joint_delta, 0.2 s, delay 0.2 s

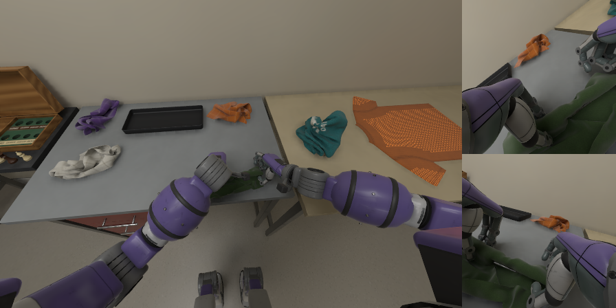R joints 43 60 -65 115 -1 -27 88, 422 -128 813, 13 45 -88, 97 12 21, 29, tips 16 16 107, 16 78 107, 6 44 75, -10 40 66. L joints 35 12 -47 112 -9 -87 47, 424 6 821, 0 0 -100, -100 0 0, 24, tips 15 -11 125, 22 -50 126, 3 -50 127, -12 -47 122. Torso joints 466. Base. Head -5 55. Camera 142 -6 1343, 57 -5 -82, -9 -100 0

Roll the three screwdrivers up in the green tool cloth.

R486481506471483515501499t500500500i500500500m500500499r500500500 L501500500498501502500485t501477497i499509497m501506497r500500500
